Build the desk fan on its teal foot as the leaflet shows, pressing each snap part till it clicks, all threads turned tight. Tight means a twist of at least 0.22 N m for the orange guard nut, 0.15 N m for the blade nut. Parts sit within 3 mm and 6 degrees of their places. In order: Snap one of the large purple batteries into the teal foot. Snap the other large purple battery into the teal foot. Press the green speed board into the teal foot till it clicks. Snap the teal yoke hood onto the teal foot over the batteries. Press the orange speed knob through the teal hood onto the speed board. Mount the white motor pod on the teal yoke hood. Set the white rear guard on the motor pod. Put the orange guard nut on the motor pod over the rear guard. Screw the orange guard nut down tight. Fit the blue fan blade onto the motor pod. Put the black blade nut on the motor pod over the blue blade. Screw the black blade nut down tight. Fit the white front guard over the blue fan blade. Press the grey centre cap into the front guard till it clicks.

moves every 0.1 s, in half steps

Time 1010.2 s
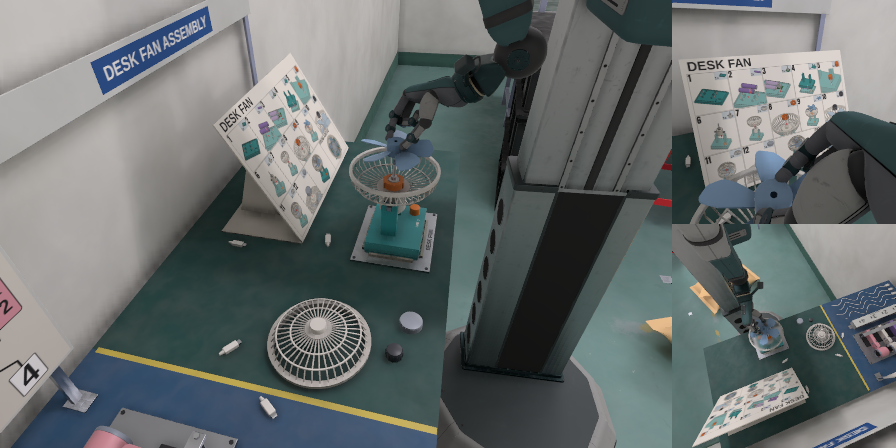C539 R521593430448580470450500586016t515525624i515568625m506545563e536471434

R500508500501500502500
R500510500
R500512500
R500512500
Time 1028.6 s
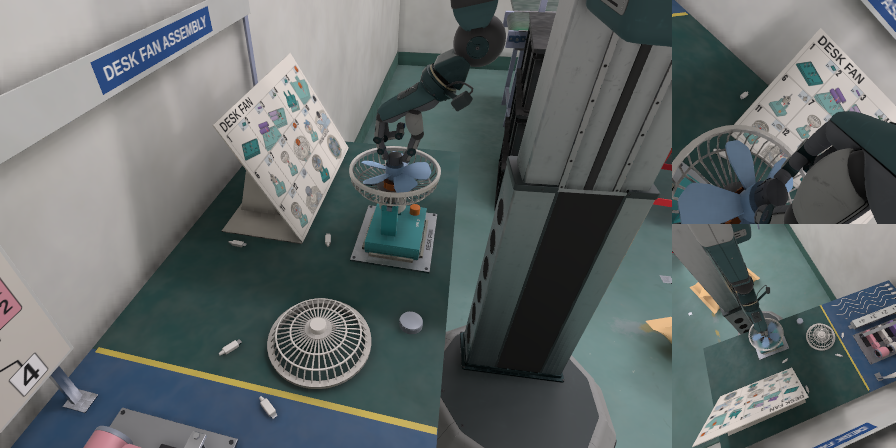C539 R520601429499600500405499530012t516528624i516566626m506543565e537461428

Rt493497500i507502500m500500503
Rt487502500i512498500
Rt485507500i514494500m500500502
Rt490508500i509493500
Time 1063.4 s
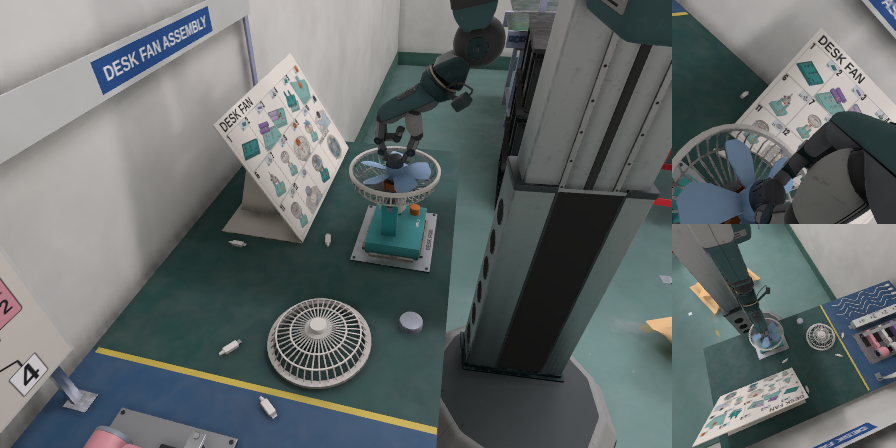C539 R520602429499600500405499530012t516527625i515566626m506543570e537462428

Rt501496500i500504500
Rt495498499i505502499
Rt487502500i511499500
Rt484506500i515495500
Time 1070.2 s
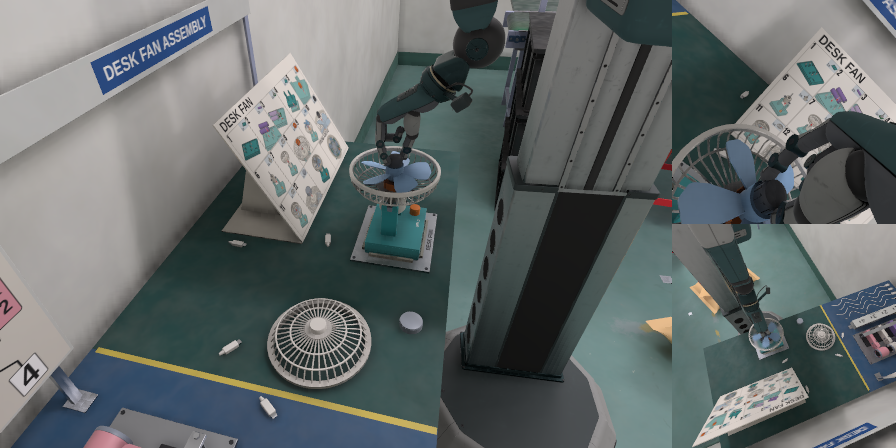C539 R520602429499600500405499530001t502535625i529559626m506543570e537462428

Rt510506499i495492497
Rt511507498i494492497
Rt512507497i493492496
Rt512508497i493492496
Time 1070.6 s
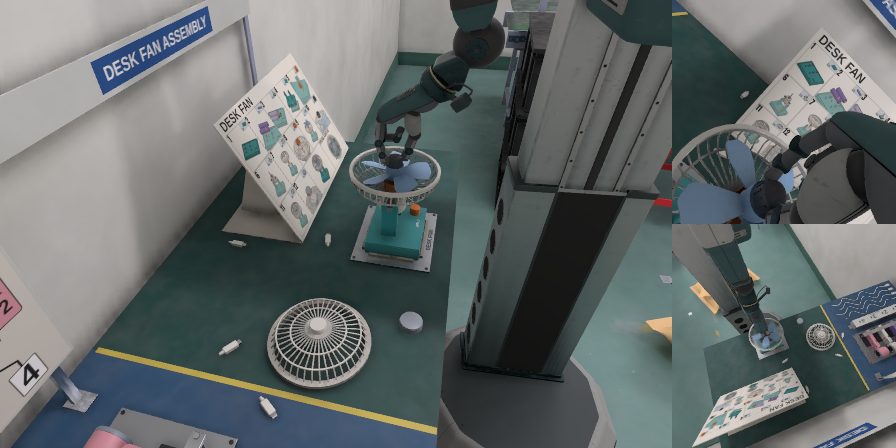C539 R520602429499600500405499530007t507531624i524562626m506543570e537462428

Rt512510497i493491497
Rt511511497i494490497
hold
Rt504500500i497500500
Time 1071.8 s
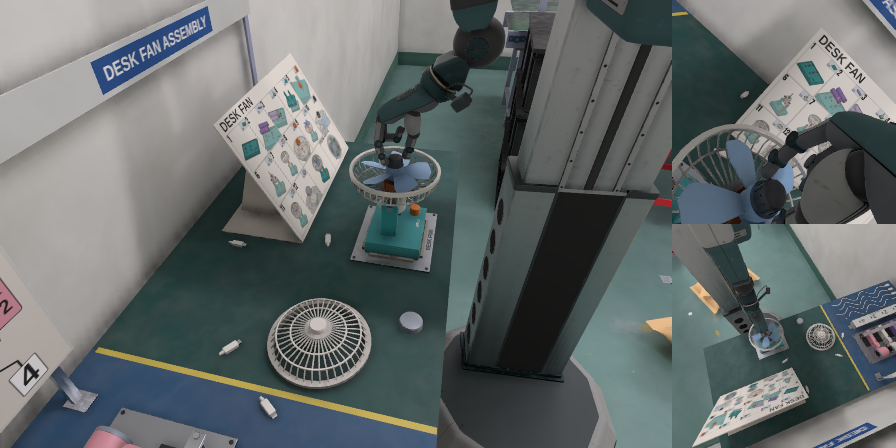C539 R520602429499600500405499530006t499531624i532562626m506543570e537462428

Rt507512499i495489498
Rt509512499i493488497
Rt510507500i494491498
Rt510506499i494492497
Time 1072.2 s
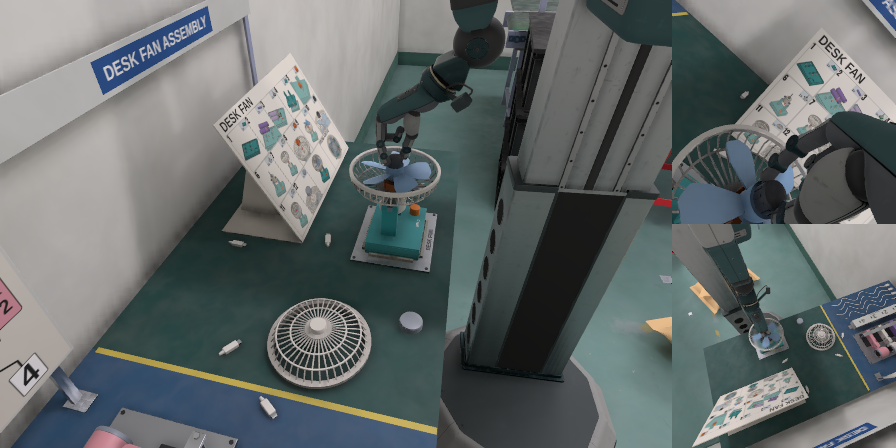C539 R520602429499600500405499530002t502534625i529560626m506543570e537462428

Rt511506498i494492496
Rt511507497i493492496
Rt511508497i493491496
Rt511509497i493491497
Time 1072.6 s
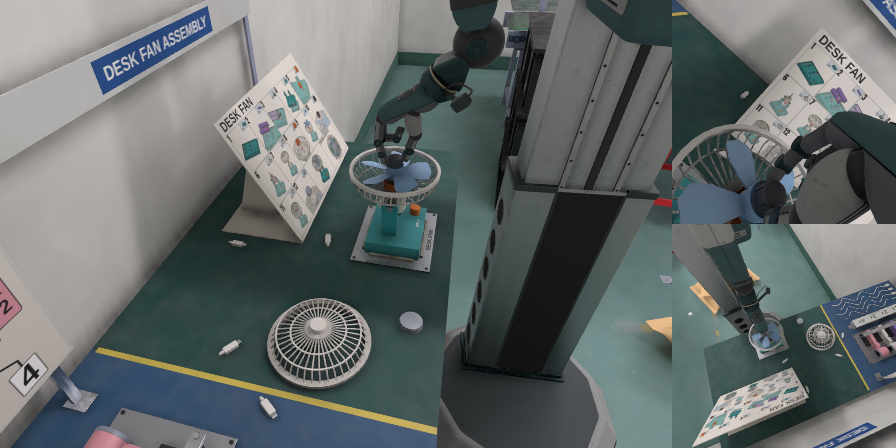C539 R520602429499600500405499530008t509530624i522563626m506543570e537462428

Rt511511497i495490497
Rt510512497i496489497
hold
Rt503499500i498502500
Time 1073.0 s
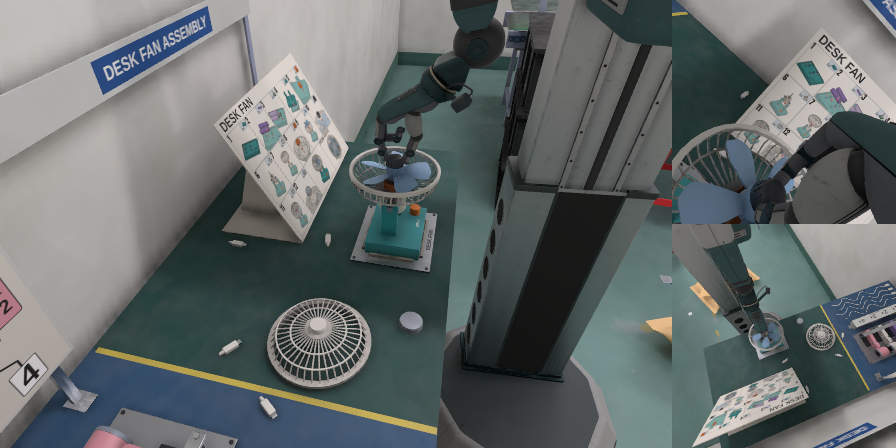C539 R520602429499600500405499530010t517529625i515565626m506543570e537462428

Rt501496500i499505500
Rt500496499
Rt494497499i505502499
Rt488501500i512498500
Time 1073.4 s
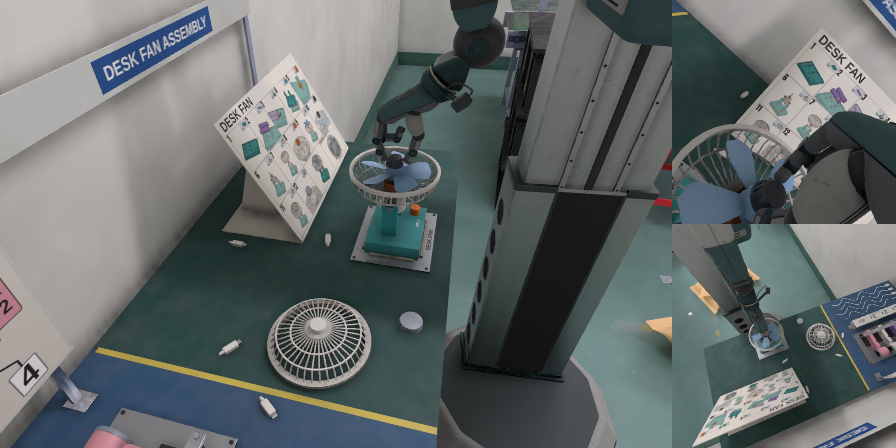C539 R520602429499600500405499530016t513525624i518569626m506543570e537462428

Rt484506500i515494500
Rt488508500i512493500
Rt496509499i504492499
Rt504511499i496490498
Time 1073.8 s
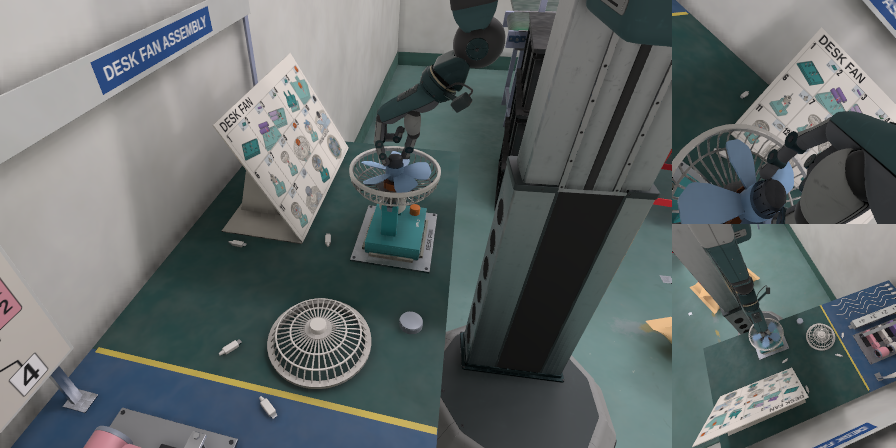C539 R520602429499600500405499530003t500533624i531560625m506543570e537462428

Rt508512499i493488497
Rt509507500i494491498
Rt510506500
Rt510506499i494492497
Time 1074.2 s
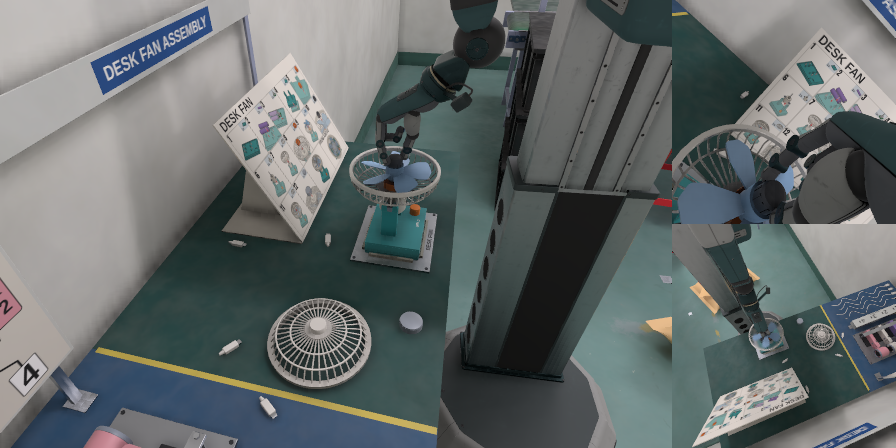C539 R520602429499600500405499530003t503534625i528560626m506543570e537462428

Rt511507498i494492496
Rt511508497i493492496
Rt512509497i494491496
Rt512510497i494490497
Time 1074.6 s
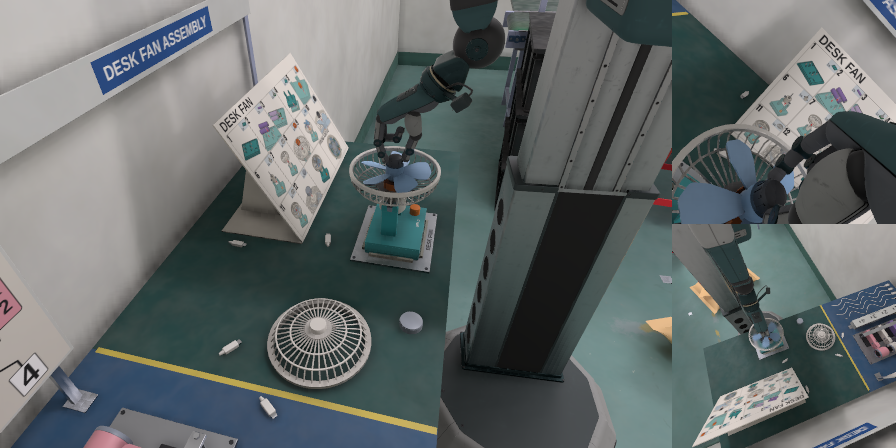C539 R520602429499600500405499530009t509530625i521564626m506543570e537462428

Rt511511497i495489497
hold
Rt505500500i497500500
Rt503497500i498503500
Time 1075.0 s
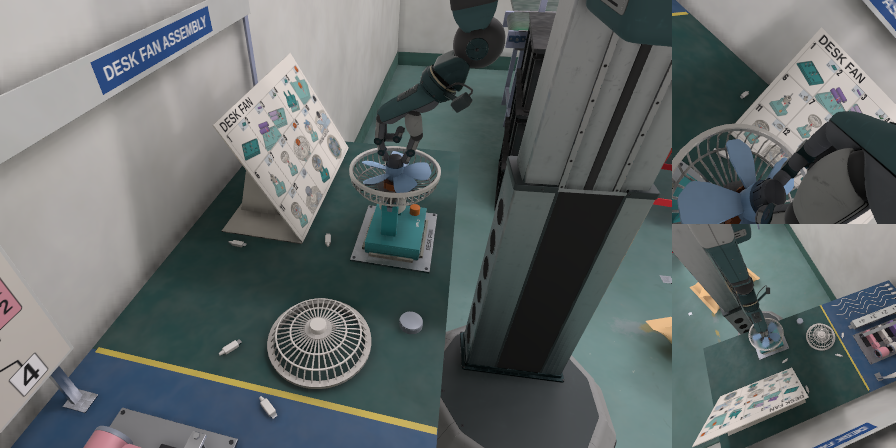C539 R520602429499600500405499530012t515528625i515566626m506543570e537462428

Rt503496499i499504499
Rt498497499i503503499
Rt490499500i509501500
Rt484504500i514496500
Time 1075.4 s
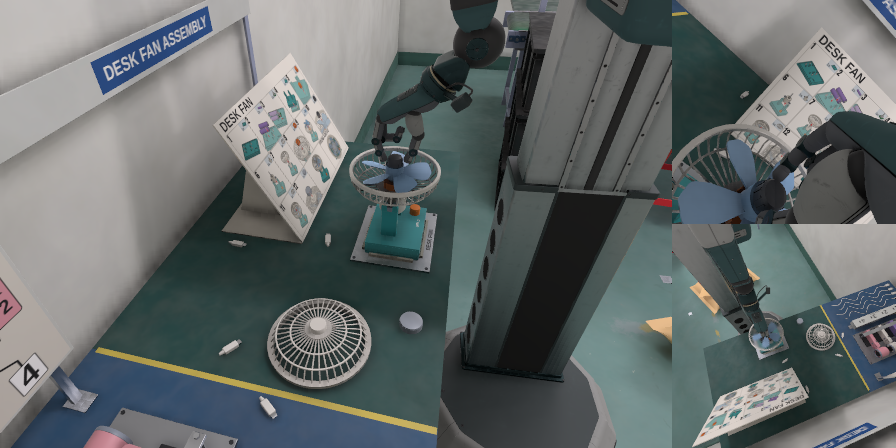C539 R520602429499600500405499530017t510525624i521569626m506543570e537462428

Rt485508500i514493500
Rt492509500i507492500
Rt501510500i499490499
Rt508512499i494488497
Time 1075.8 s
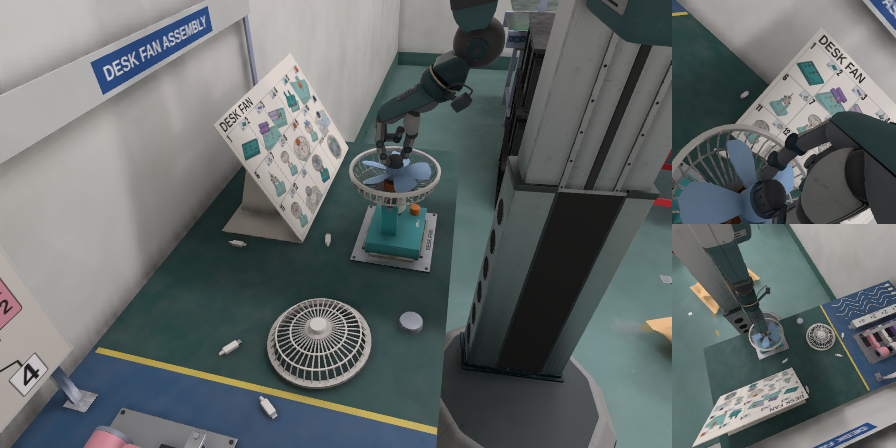C539 R520602429499600500405499530001t501535625i530559626m506543570e537462428

Rt510511499i494489497
Rt510506499i495492497
Rt510506499i494492497
R500500500t511506498i493492497
Rt512507498i493492497
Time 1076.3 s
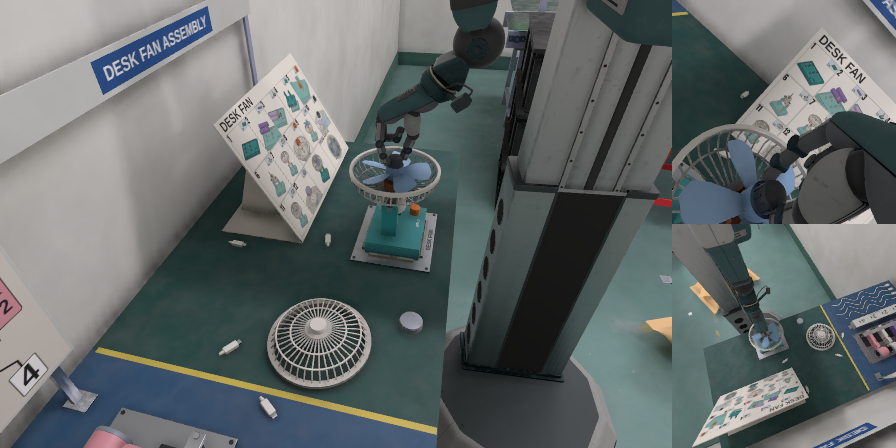C539 R520602429499600500405499530004t504533624i527561626m506543570e537462428

Rt512508497i493492496
Rt513509497i494491496
Rt512510497i494490497
Rt512511497
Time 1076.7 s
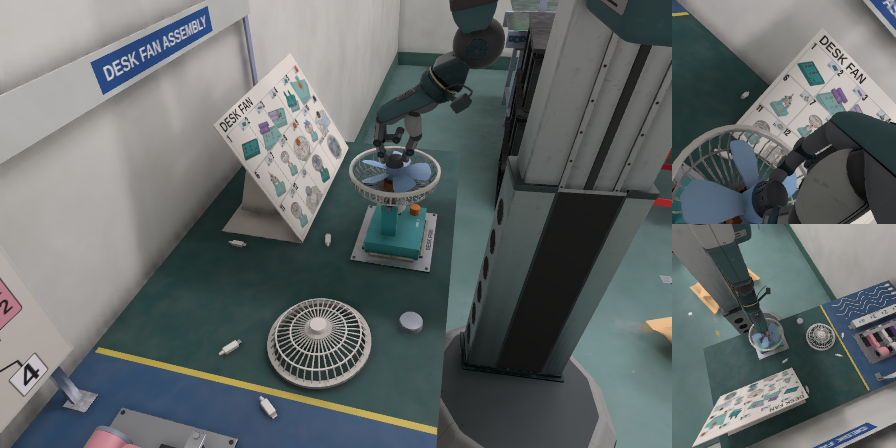C539 R520602429499600500405499530009t509529624i519564626m506543570e537462428

Rt511512497
Rt507508498i499493498
Rt506500499i498501499
Rt507495500i498505500
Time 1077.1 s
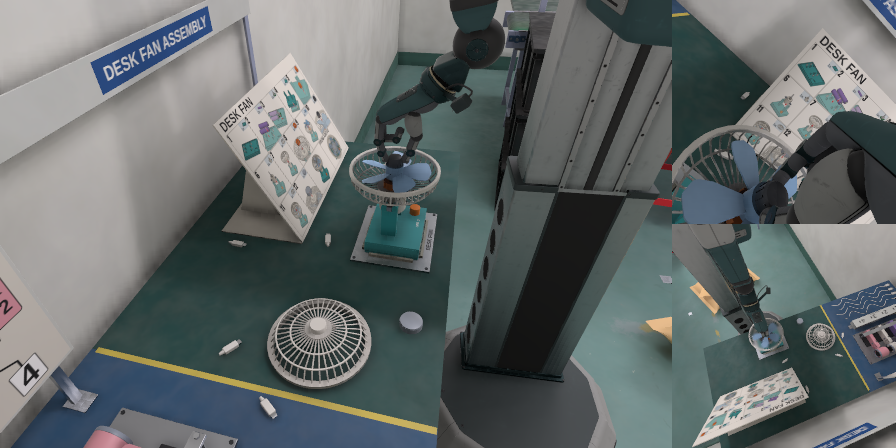C539 R520602429499600500405499530011t512528624i516565626m506543570e537462427

Rt505496500
hold
Rt499499500
Ri501501500
Rt500501500i500500499
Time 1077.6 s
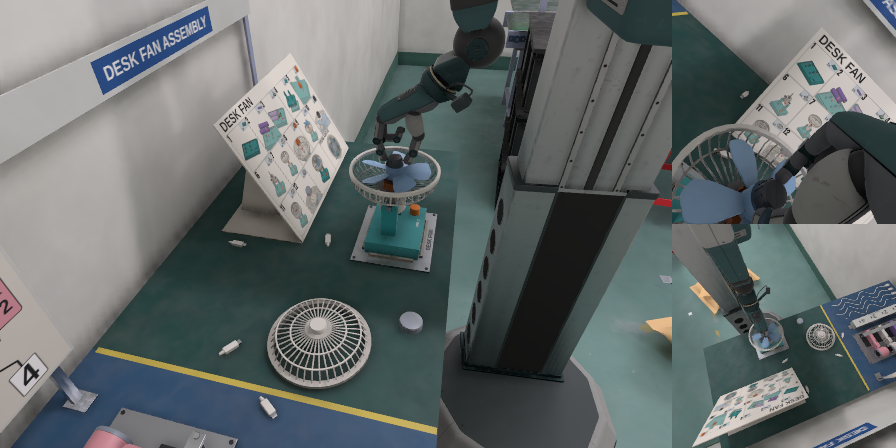C539 R520602429499600500405499530017t516524624i515569626m506543570e537462428

Rt499500500m500500502
Ri500501499m500499503
Rt499499500i500501500m500500502
Rt499498500i500502500m500500502
Rm500501502
R500500497507488497500
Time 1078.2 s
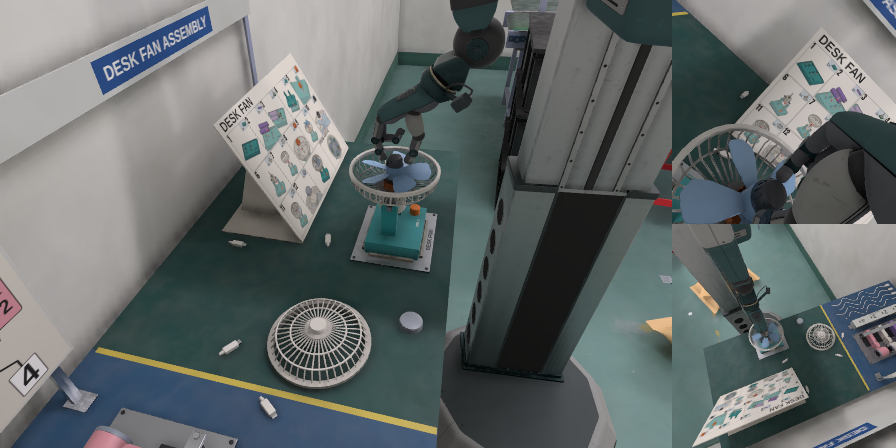C539 R520602429499600500405499530019t515523624i515571625m506543573e537462428

R501500494521468494500t500499500
R499500493531454493500
R501500492535448495500
R502500493529460497500
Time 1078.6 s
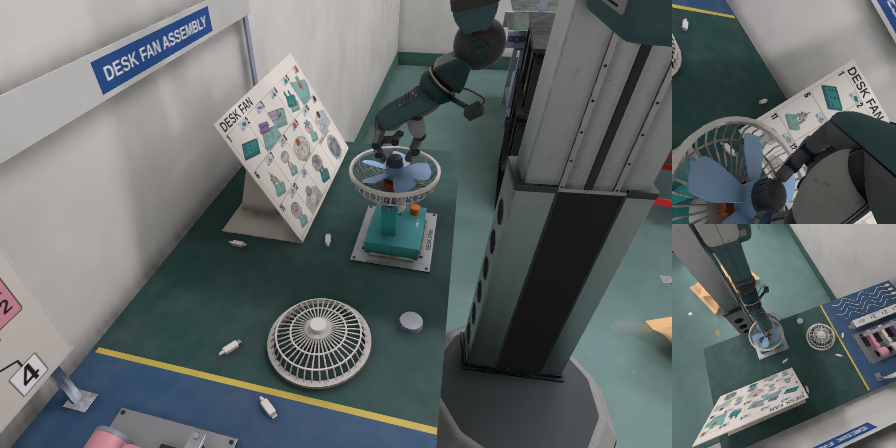C539 R520602429500598521400500500020t515523624i515571625m506544574e536462425

R502502496513482500500
hold
R500500500500500500500
hold
Rt500511500i500489500
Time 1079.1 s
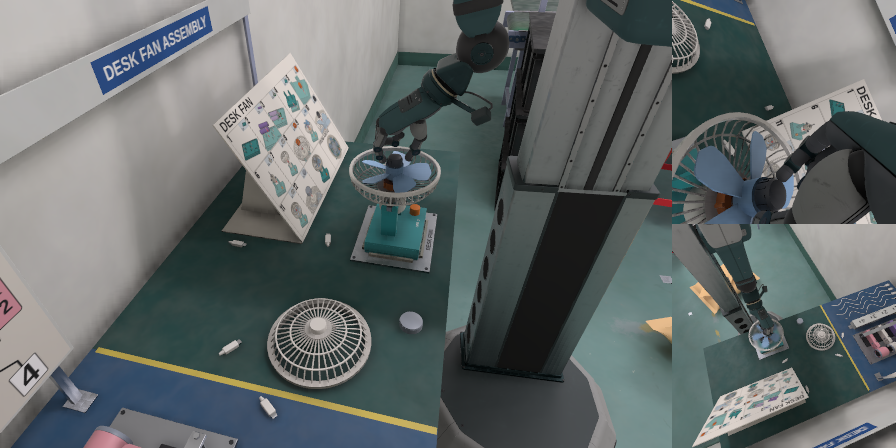C539 R520602429498596527400500492020t515523624i515571625m506544574e536463424

R499500498t500506499i500495499m500500499
R499500498500498500500t500503500i500497500m500500501
Rt500503499i501494499m499500500
R500500500500500500500t501514496i502485496m500500498
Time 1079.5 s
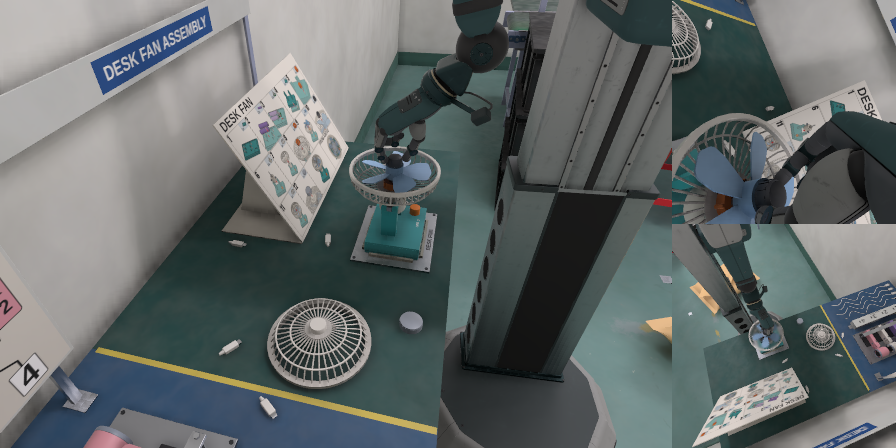C539 R520602428498596527400500492012t515528624i515566625m506543574e536463424

Rt502523493i503476492m500500497
R501498502490514500500t503525491i504475490m500500497
R499496506473538501500m500500497
R499496508461556506500i504476491m500500497
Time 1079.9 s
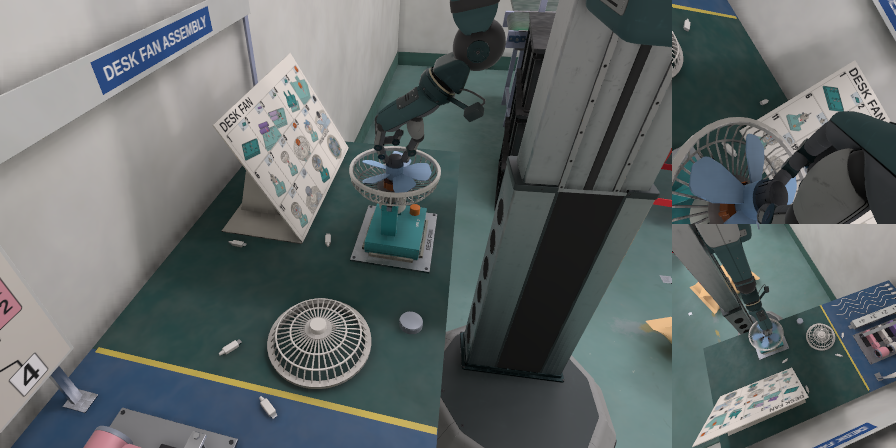C539 R520602429501599514401500510009t514530624i516564625m506544570e536462425

R502498509458562508500m500500497
R505498509459562513500m500500497
R506498511463562517500
R508500509471548515500t511524492m500500497
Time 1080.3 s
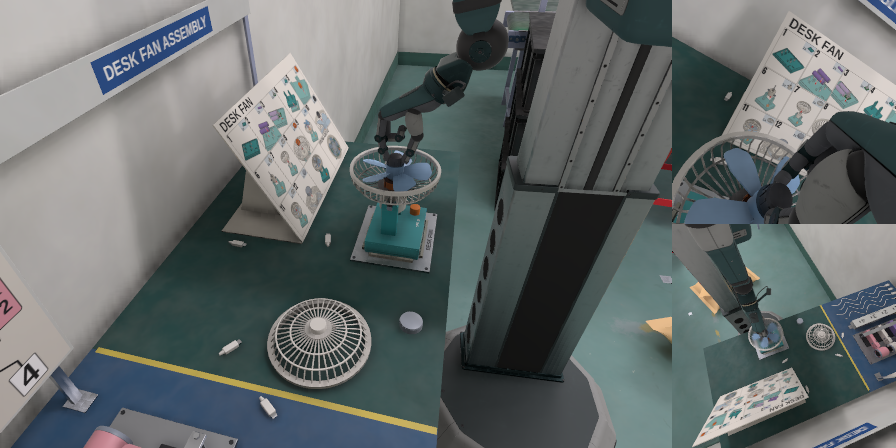C539 R520602429491599485415500553009t507530623i515564625m506544567e537463429

R505500506486524509500
Rt514524492m500500497
hold
hold
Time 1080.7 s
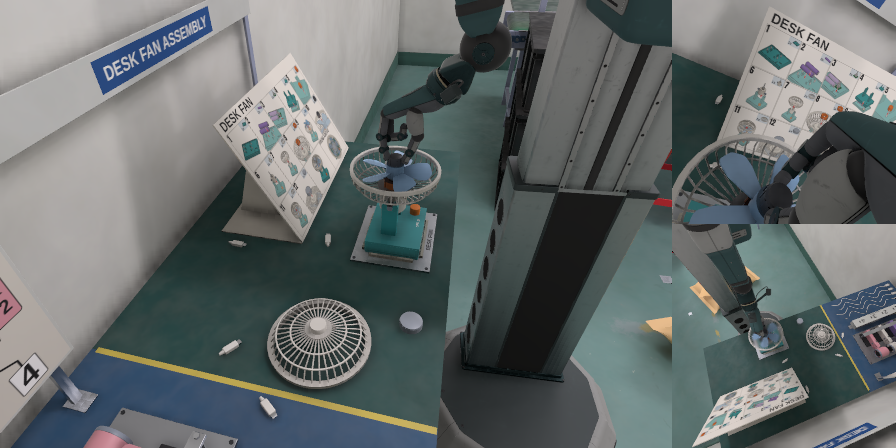C539 R520602429488598483418500557009t508530623i515564625m506544563e537464430

Rt508513497i502488497
Rt499500500i500499500m500500501
Rt500498500i500502500
Rt500496500i500503500
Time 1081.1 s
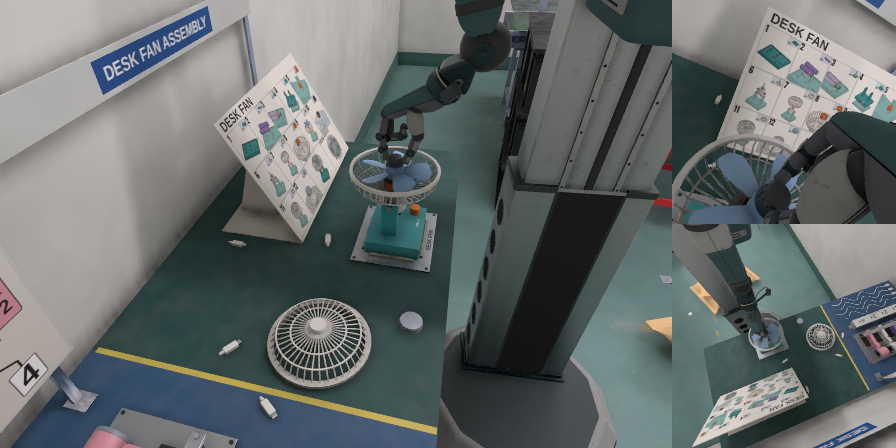C539 R520602429488598483418500557012t507528623i515567625m506544564e537464430

Rt502493500i499505499m500500503
Rt505494501i500505500m500500506
Rt506497501m500500506
Ri500501501m500500506
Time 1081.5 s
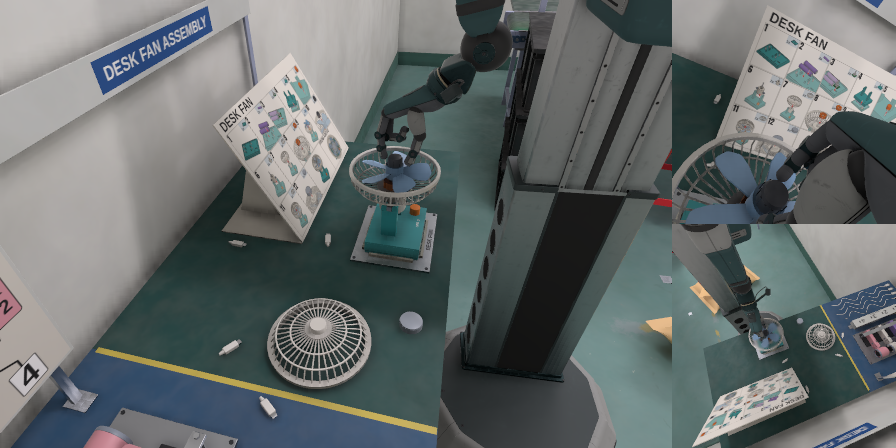C539 R520602429488598483418500558021t512522624i515572625m506543569e537464430

Rt503500500i500499500m500500504
Ri500499500
Rm500500502
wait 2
R500486500t501497500i500503500
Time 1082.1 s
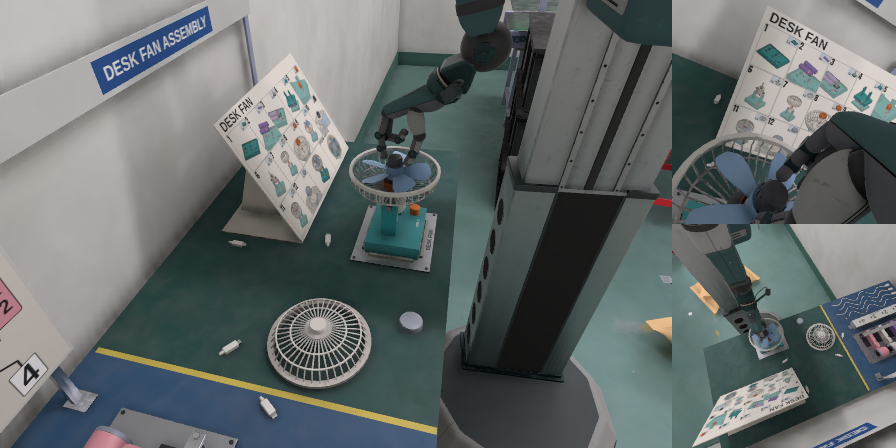C539 R520602429488598483418500558020t515522624i515572626m506543574e537464430

R500474500
R502466499t500497500
R502466499
R500478500
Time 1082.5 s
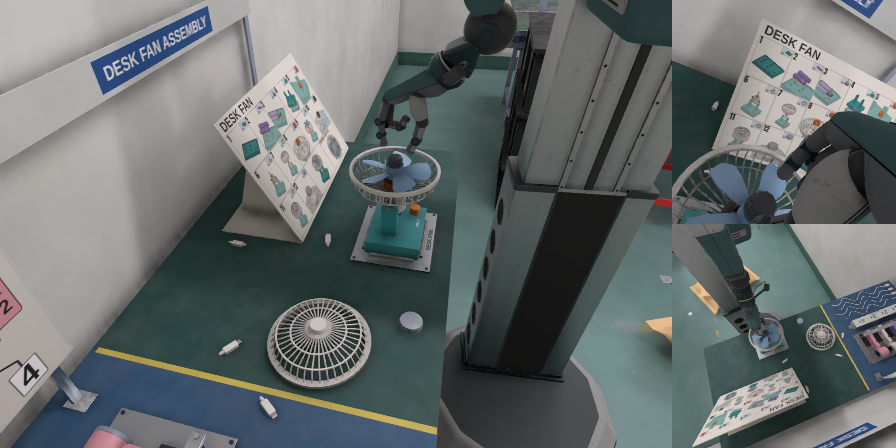C539 R521595429488598483418500557025t515519624i515574626m506543574e540457429

hold
hold
hold
R487502477503490503500t500498500i500503500
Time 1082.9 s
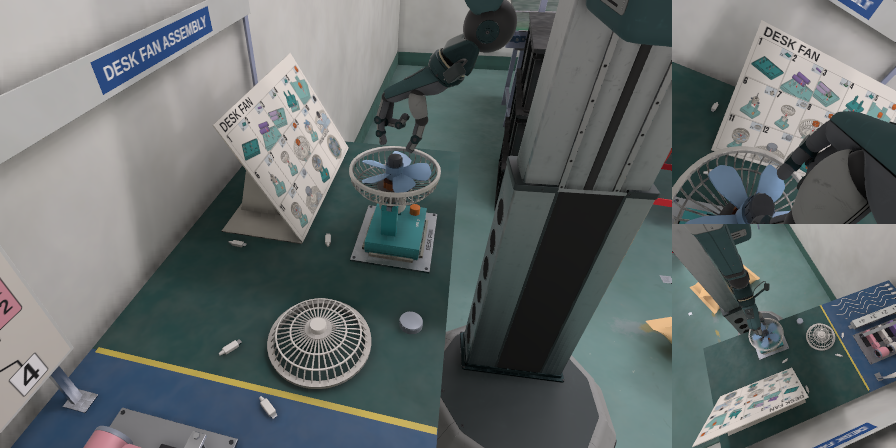C539 R520594429488598483418500557025t515519624i515575626m506543574e540456429

R473506450505480506500
R459508430506472511500t500498500
R452510418509468514500
R451510414509466514500
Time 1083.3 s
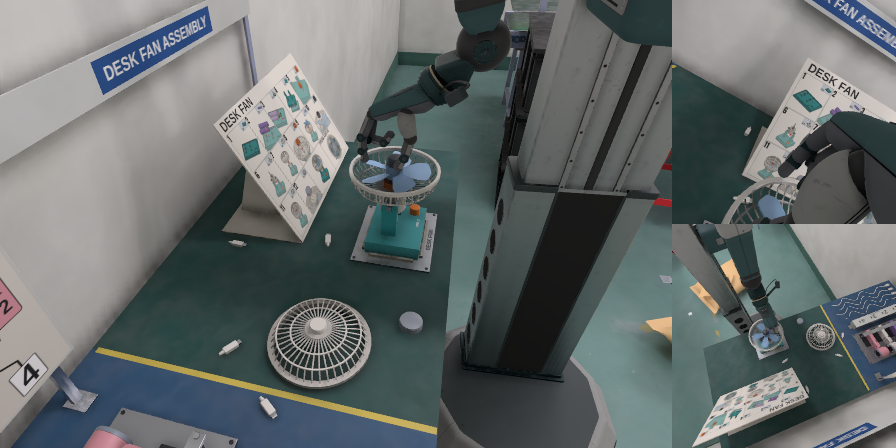C539 R511596414483598485408490538028t515517624i515577626m506543574e535460418

R450510412507468515500
R450510409505470516500
R450512409505470516500
R450514409507470515500
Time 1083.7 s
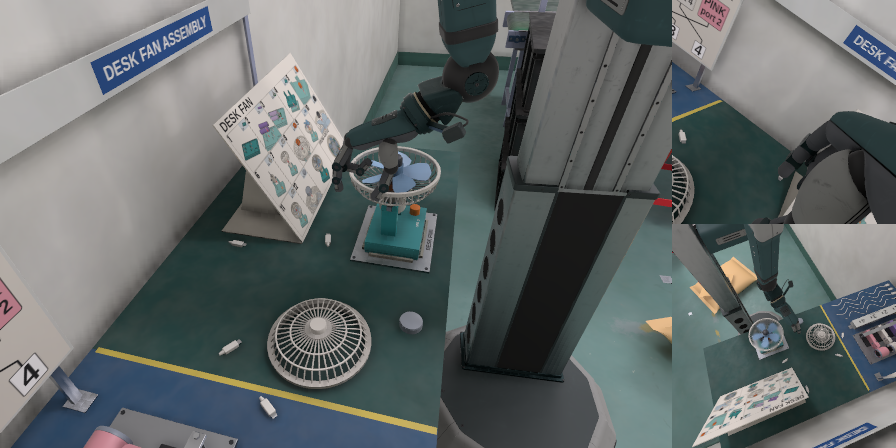C539 R500599395476596486404478515029t515517624i515577626m506543574e532466403

R452518412506472513500
R455526413505474506500
R456534414504476499500
R460548419505478491500
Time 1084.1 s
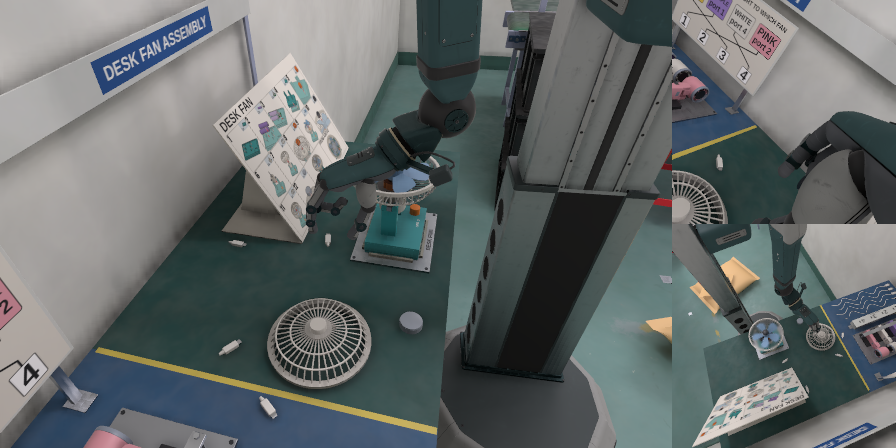C539 R491605377476596486403475496029t515517624i515577626m506543574e530473391

R465558428509480482500
R470564437510482477500
R476566445509486472500
R484556454508488475500
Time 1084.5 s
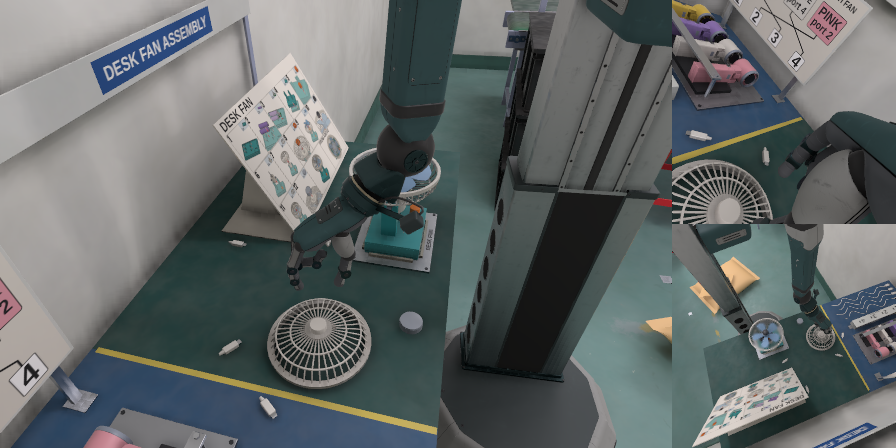C539 R485620364495600491402494483029t515517624i515577626m506543574e530482382

R489540468506492482500
R493520482504496492500
hold
R500498500500500500500
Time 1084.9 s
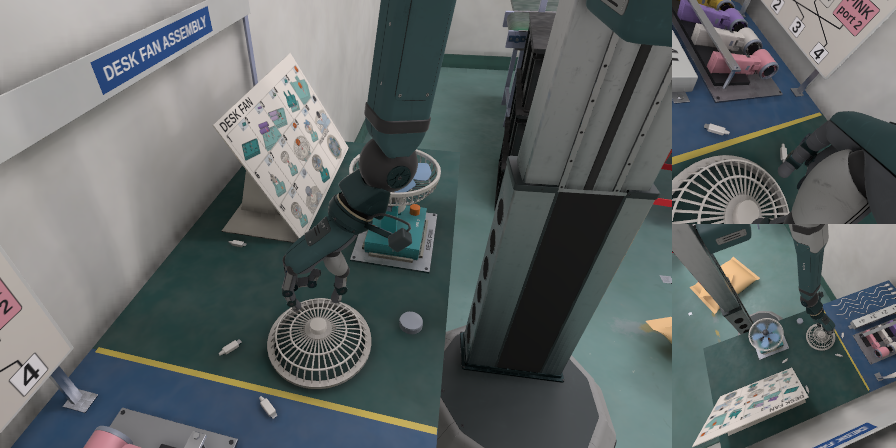C539 R484624361501600494402500480029t515517624i515577626m506543574e530486380

hold
R500504500
R501520502
R500538503
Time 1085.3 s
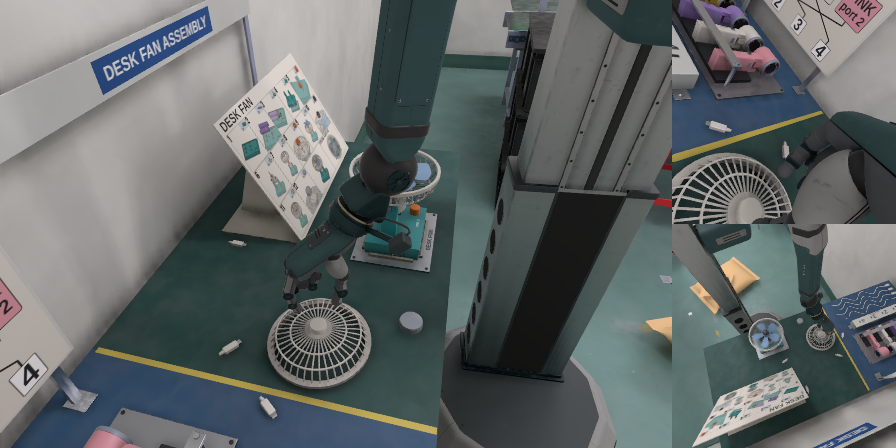C539 R485627361501600494402500480029t515517624i515577626m506543574e530487380

R500548503
R501548502
R501542502
R500534500
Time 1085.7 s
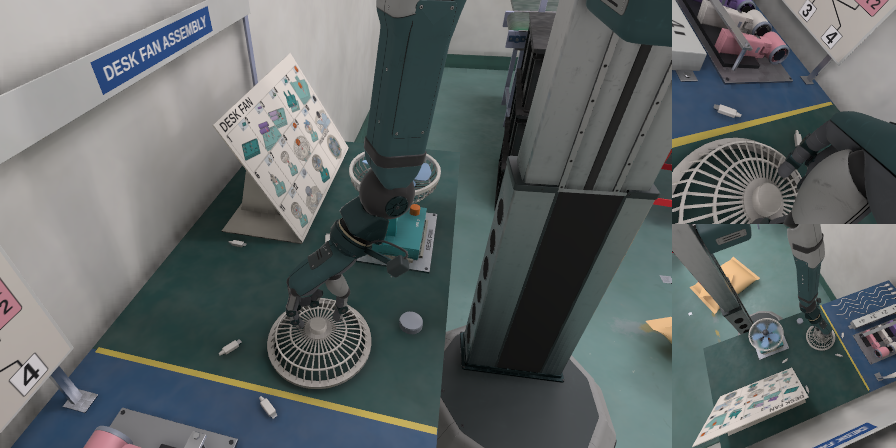C539 R485636362501600494402500480029t515517624i515577626m506543574e530497380

R500520500
hold
hold
hold
Rt500512500i500488500
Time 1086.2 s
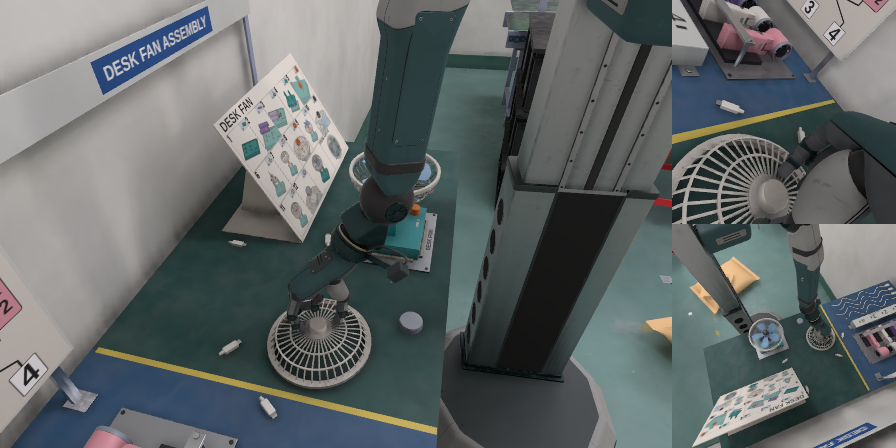C539 R485638362501600494402500480028t515517624i515577626m506543574e530500380

hold
Rt500511500i500487500
Ri500498499
Rt501501499i501495498m500500499
Rt501505498i502491497m500500497
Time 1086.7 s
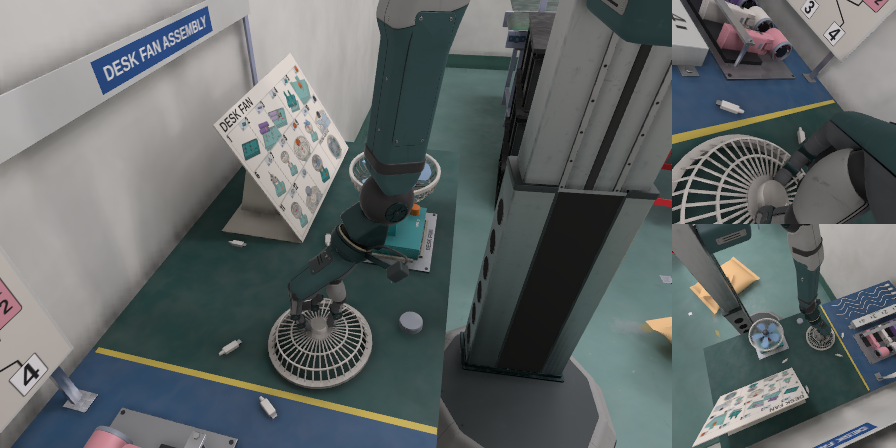C539 R485638362501600494402500480013t515527624i516566625m506543574e530500380

Rt501509497i502487496
Rt501511497i501489497m500500497
Ri501489497m500500497
Rt501511497m500500497
R500492500m500500497
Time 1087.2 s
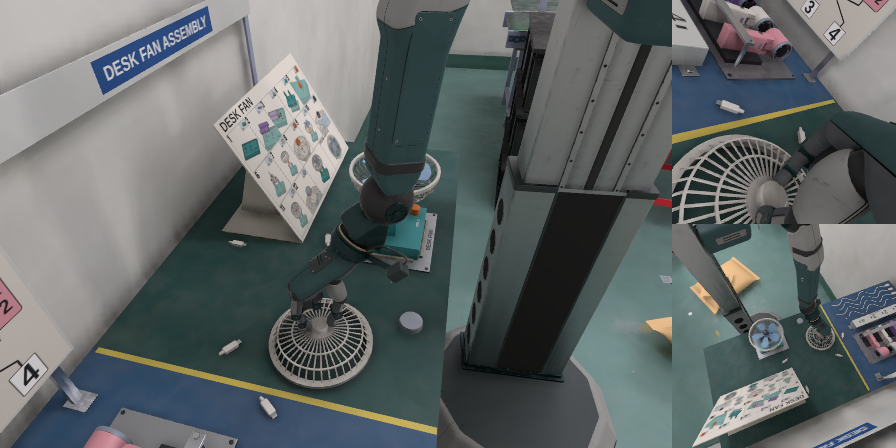C539 R485638362501600494402500480012t515527624i516565625m507543569e530500380

R501476502m500500497
R501464502
R498458501m500500497
R500466500
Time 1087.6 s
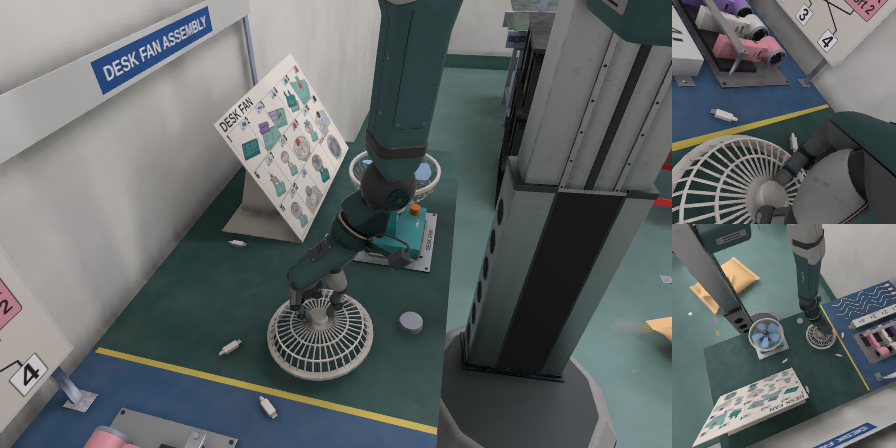C539 R484631362501600494402500480012t515527624i516565625m507543566e530493380

R500482500
R500496500m500501498
hold
hold
R513474510500502500500
